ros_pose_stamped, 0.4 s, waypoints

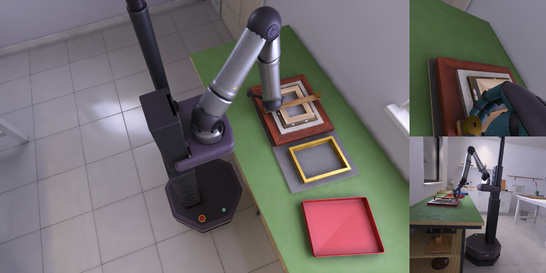R 416 92 917, 1 0 -100, 72 70 0, 21, tips 12 26 124, 24 64 125, 6 62 125, -10 43 56, -22 42 51. Base. Camera -82 -456 1989, 12 43 -90, 94 -35 -4
pose: {position: {x: 0.4156, y: 0.0919, z: 0.9166}, orientation: {x: 0.390, y: 0.921, z: -0.001, w: 0.004}}
gripper: {position: 0.0214}
thumb: {thumb_x: 0.0122, thumb_y: 0.0262, thumb_z: 0.1237}
index: {index_x: 0.0237, index_y: 0.0635, index_z: 0.1250}
middle: {middle_x: 0.0059, middle_y: 0.0616, middle_z: 0.1246}
ring: {ring_x: -0.0103, ring_y: 0.0425, ring_z: 0.0556}
little: {little_x: -0.0217, little_y: 0.0418, little_z: 0.0508}
base: {forward: 0.0000, left: 0.0000, turn_left: 0.000}

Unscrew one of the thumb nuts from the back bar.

pose: {position: {x: 0.4129, y: 0.0927, z: 0.9170}, orientation: {x: -0.085, y: 0.996, z: 0.001, w: 0.002}}
gripper: {position: 0.0059}
thumb: {thumb_x: 0.0163, thumb_y: 0.0416, thumb_z: 0.1198}
index: {index_x: 0.0226, index_y: 0.0557, index_z: 0.1226}
middle: {middle_x: 0.0059, middle_y: 0.0559, middle_z: 0.1218}
ring: {ring_x: -0.0101, ring_y: 0.0425, ring_z: 0.0555}
little: {little_x: -0.0210, little_y: 0.0416, little_z: 0.0511}
base: {forward: 0.0000, left: 0.0001, turn_left: 0.000}
